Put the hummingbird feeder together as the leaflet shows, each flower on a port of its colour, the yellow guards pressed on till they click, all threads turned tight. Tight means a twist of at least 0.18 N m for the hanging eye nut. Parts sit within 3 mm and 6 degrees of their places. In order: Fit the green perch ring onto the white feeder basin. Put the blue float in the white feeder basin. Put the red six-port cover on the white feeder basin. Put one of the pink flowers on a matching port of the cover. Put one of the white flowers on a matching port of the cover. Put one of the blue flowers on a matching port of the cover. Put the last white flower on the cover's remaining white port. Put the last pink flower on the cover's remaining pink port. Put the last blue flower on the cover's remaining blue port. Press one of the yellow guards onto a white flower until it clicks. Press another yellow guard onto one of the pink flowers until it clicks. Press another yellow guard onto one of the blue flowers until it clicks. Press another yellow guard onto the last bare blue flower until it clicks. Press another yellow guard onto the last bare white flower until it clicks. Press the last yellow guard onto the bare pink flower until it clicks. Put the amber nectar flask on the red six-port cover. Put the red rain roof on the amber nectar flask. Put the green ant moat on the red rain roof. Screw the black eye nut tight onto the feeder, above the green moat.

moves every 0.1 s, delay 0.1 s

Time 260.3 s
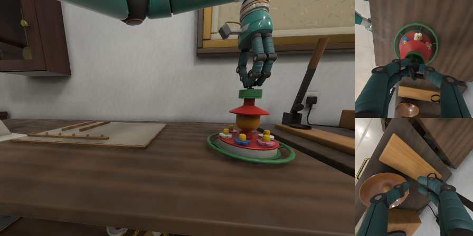C509 R630495324487592538446461575015t500483645i512516647m488516647e620442229 L549488329504600495509505599015t500518645i512485646m488486646e473442331 E531510

L502503500500559500500
L502503499500558500500
L501502499500559500500
L501502499500559500500
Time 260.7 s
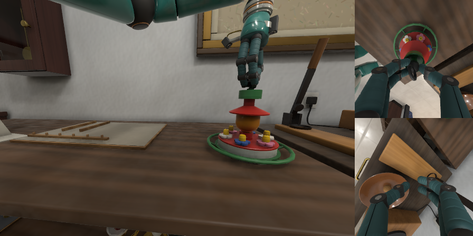C510 R629495322487592538446461575015t500483645i512516647m488516647e618442227 L547487327498600495581504558015t500517645i512485646m488485646e475444329 E531510

L501503498500558500500e504496497
L501503499500558500500
L500502499500559500500e501498499
L500502499500559500500
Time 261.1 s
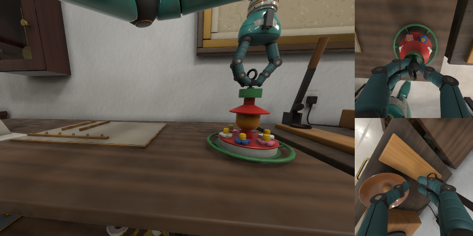C509 R630495324487592538446461575015t500483645i512516647m488516647e620443229 L549487328495600498597505477015t500517645i512485646m488485646e478444329 E531510

L500503499500558500500e497501501
L499502499500557500500e496495500
L499502499500558500500
L499502500500558500500
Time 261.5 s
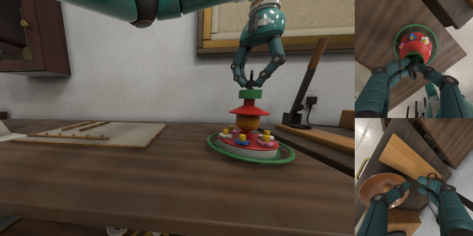C509 R630496324487592538446461575015t500483645i512516647m488516647e620443229 L549488328495600504545505411015t500517645i512485646m488485646e478444329 E531510

L499502500500558500500
L499502500500558500500e495503503
L499502501500558500500
L499502501500558500500
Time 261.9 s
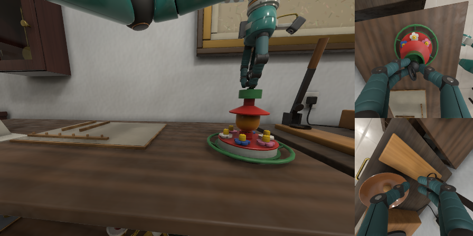C509 R630495324487592538446461575015t500483645i512516647m488516647e620443229 L548488328500600507462506408015t500517645i512485646m488485646e475445331 E531510

L500502501500556501500
L500502501500546501500
L500502501500534500500
L500502500500518500500
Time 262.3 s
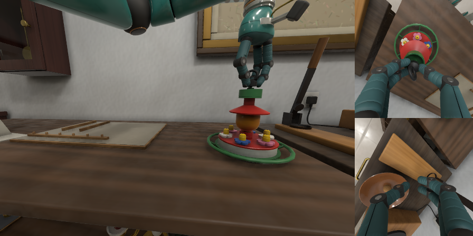C509 R630495324487592538446461575015t500483645i512516647m488516647e620442229 L548488328504600506408506462015t500517645i512485646m488485646e473448332 E531510

hold
L501502500499501501500
hold
L500502500500500500500
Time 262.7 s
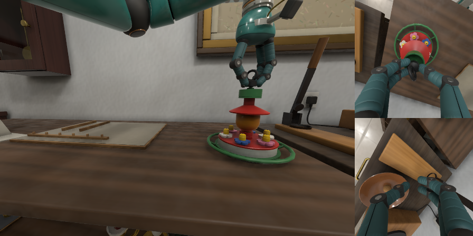C509 R630495324487592538446461575015t500483645i512516647m488516647e620442229 L548488328505600505403506478015t500517645i512485646m488485646e473448332 E531510

hold
hold
L500501500t500493498i500507498m500507498
L500500500t500498499i500502499m500502499
L501499500498500503500t500501500i500499500m500499500
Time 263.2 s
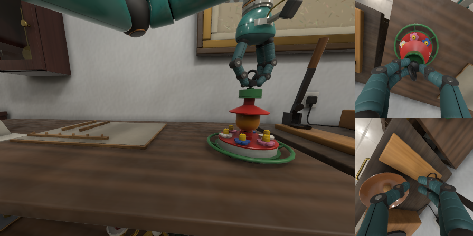C509 R630495324487592538446461575015t500483645i512516647m488516647e620443229 L548488328505600505403506478015t500518645i512485646m488485646e473448332 E531510

L500499500496498505500t500502500i500498500m500498500
L500499500497488504500t500503500i500497500m500497500
L500499500499475501500t500504500i500496500m500496500
L501500499500460500500t500503500e499492498
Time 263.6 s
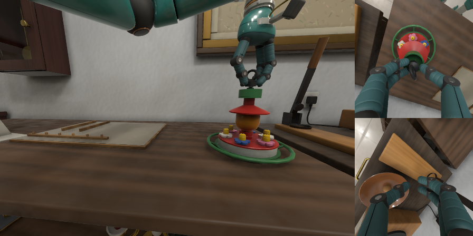C510 R630495324487592538446461575015t500483645i512516647m488516647e620442229 L548487328500600501406500466021t500521645i512482647m488482647e475448331 E531510

L501500499500448500500t500501500i500497500m500497500
L501500499500443501500i500497500m500497500
L501500500500442500500t500501500i500498500
L501500500501442500500
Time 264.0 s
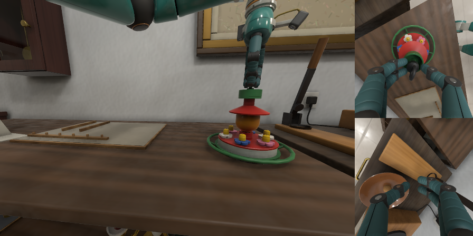C509 R630495324487592538446461575015t500483645i512516647m488516647e620443229 L548488328499600500455500411027t500523645i512478647m488479647e476446331 E531510

L501500500501442500500
L501500500500443500500
L501500500500443500500
L501500501500443501500e499491497
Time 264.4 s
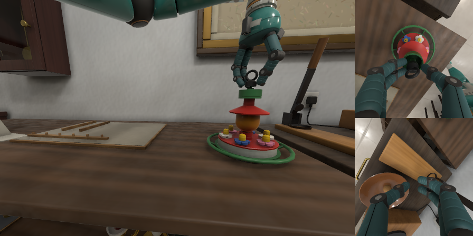C509 R630495324487592538446461575015t500483645i512516647m488516647e620443229 L549488328499600500539500408029t500524645i512478647m488478647e476444330 E531510

L501500501500442501500
L501500501501442500500
L501501501500443500500
L500500502500442500500
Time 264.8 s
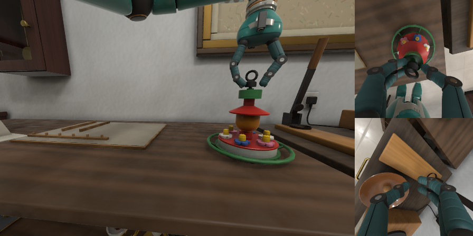C509 R630496324487592538446461575015t500483645i512516647m488516647e620443229 L549488328500600499595500469029t500524645i512478647m488478647e475441329 E531510

L500500502500442500500
L499500501500443501500
L499500501500443501500e498489496
L499499501501442500500
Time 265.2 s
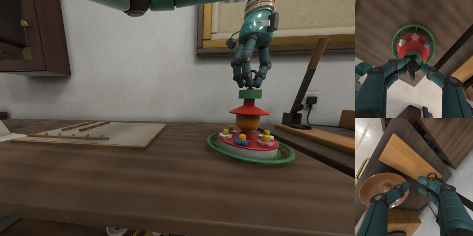C510 R630496324487592538446461575015t500483645i512516647m488516647e620443229 L549488329500600498585501552029t500524645i512478647m488478647e474439329 E531510

L499500500501442500500
L499500500500443501500
L499500500500443501500
L499500500500443500500
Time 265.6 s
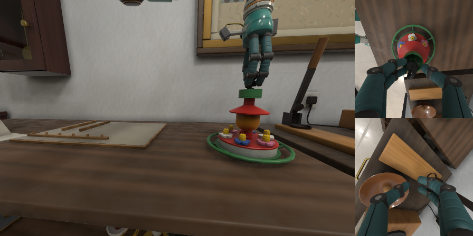C509 R630495324487592538446461575015t500483645i512516647m488516647e620442229 L549487329501600500516500599029t500524645i512478647m488478647e473434327 E531510

L498500500500442500500
L498500500500442500500e499487494
L499500499500444501500
L500500499500454501500
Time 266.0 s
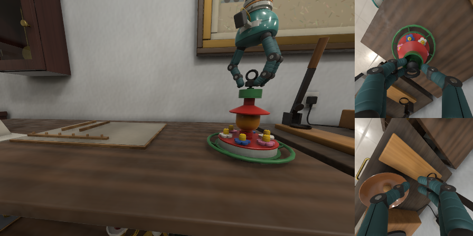C510 R630495324487592538446461575015t500483645i512516647m488516647e620442229 L548487329501600501436500577029t500524645i512478647m488478647e472430325 E531510

L500500499500467500500
L500500500500482500500
hold
hold
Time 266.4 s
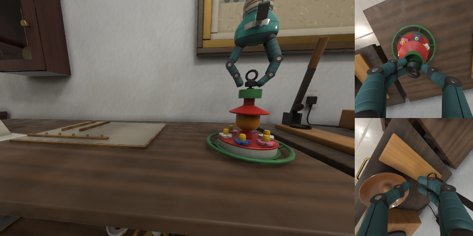C510 R630495324487592538446461575015t500483645i512516647m488516647e620443229 L548487329501600501410500544029t500524645i512478647m488478647e473427323 E531510

Lt500497500i500504500m500504500
L499500500t500496500i500505500m500505500
Li500505500m500505500
Lt500496500i500504500m500504500
Lt500498499i500502499m500502499
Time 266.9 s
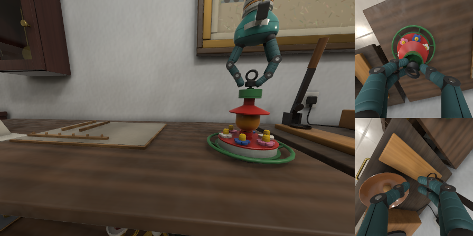C510 R630495324487592538446461575015t500483645i512516647m488516647e620443229 L548487329501600501410500544022t500520645i512481647m488481647e473427324 E531510

Lt500491497i500508497m500507497
Lt500485494i500513495m500512495
Lt500484493i500514495m500514495
Lt500484493i500514495
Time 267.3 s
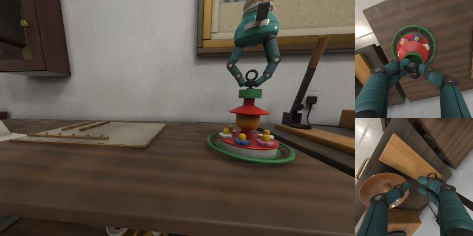C510 R630495324487592538446461575015t500483645i512516647m488516647e620443229 L548488329501600501410500544015t500516644i512484646m488484646e473427324 E531510

Lt500484493i500514495m500514495
L500499500501502500500
L500499500500512500500t500485494i500513496m500512496
L500500500500525500500t500486494i500512496m500511496
L500501501500540500500i500511496
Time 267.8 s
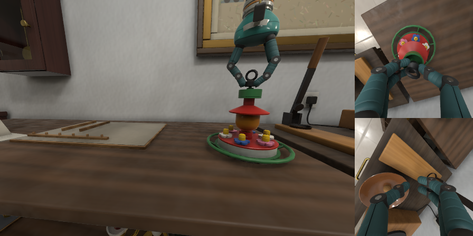C509 R630495324487592538446461575015t500483645i512516647m488516647e620442229 L548488329501600501417500555015t500517644i512485646m488485646e473427324 E531510

L501502501500551500500t500487495m500510497
L501502501500556500500i500510496
L501502501500558500500t500488495m500509497
L501502500500558500500i500509497e501509504
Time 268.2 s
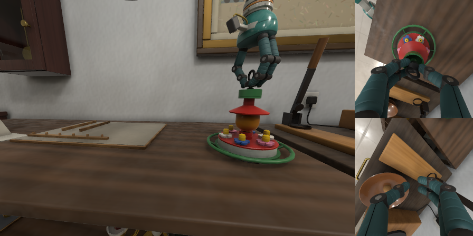C509 R630495324487592538446461575015t500483645i512516647m488516647e620443229 L548488329501600500477500597015t500517644i512485646m488485646e473432326 E531510

L502502500500558500500t500489496
L502502500499557500500
L502502500499557500500
L502502499500558499500m500508497e502506502
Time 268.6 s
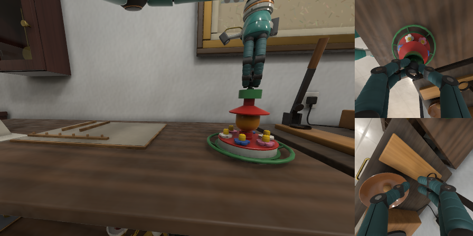C509 R630495324487592538446461575015t500483645i512516647m488516647e620443229 L549488329500600499559501581015t500517644i512484646m488485646e474436328 E531510

L502502499500558499500
L501502499500558499500
L501502499500558500500
L501502499500557500500
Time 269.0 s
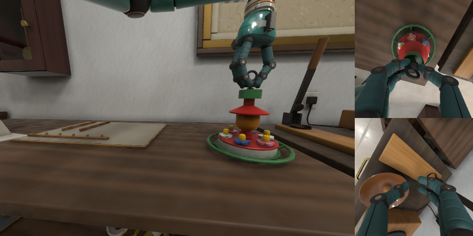C509 R630495324487592538446461575015t500483645i512516647m488516647e620443229 L549488329500600499600500507015t500517644i512484646m488485646e474439329 E531510

L501502498499557500500
L500502498499557499500e501506502
L500502498499558499500
L500502499500558499500
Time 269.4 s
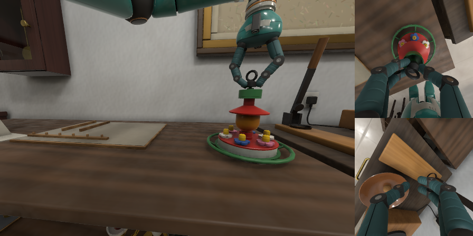C510 R630496324487592538446461575015t500483645i512516647m488516647e620443229 L549488328499600499571500430015t500517644i512484646m488485646e475442330 E531510

L500502499500558500500
L499502499500558500500e501503501
L499502499499558500500
L499502500499558500500
